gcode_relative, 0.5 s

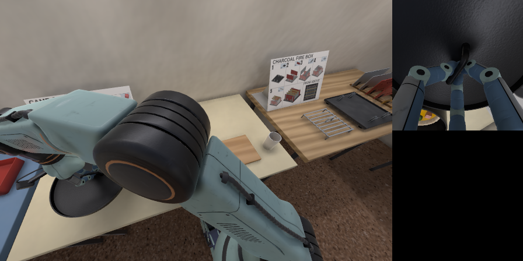R 318 497 159, 1 1 -100, 100 0 1, 0, tips 0 -7 145, 4 1 146, -5 2 145. Base. Camera 54 189 619, 58 -18 -79, -30 -95 0

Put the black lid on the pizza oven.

G91 G1 X-4.5 Y-111.6 Z13.1 A0.0 B0.3 C0.9 S43.6
